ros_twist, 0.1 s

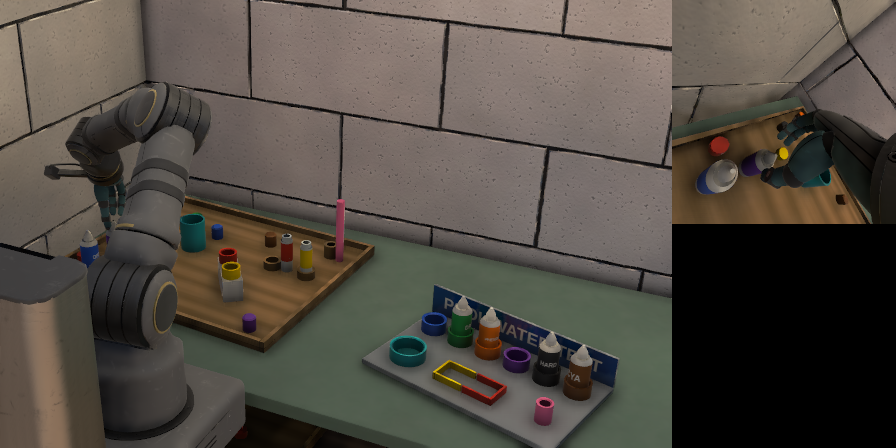R 487 356 960, 0 0 -100, 94 34 0, 44, tips 13 11 105, 20 67 105, 6 68 105. Base. Camera -744 -634 1692, 82 36 -44, 41 -91 2

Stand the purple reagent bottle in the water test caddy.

twist: {linear: {x: 0.000, y: -0.004, z: -0.087}, angular: {x: 0.00, y: 0.00, z: 0.00}}
gripper: {position: 0.039}
thumb: {thumb_x: 0.001, thumb_y: 0.020, thumb_z: 0.000}
index: {index_x: 0.000, index_y: 0.000, index_z: 0.000}
middle: {middle_x: 0.000, middle_y: 0.000, middle_z: 0.000}
cmd_vel: {linear: {x: 0.000, y: 0.000}, angular: {z: 0.00}}
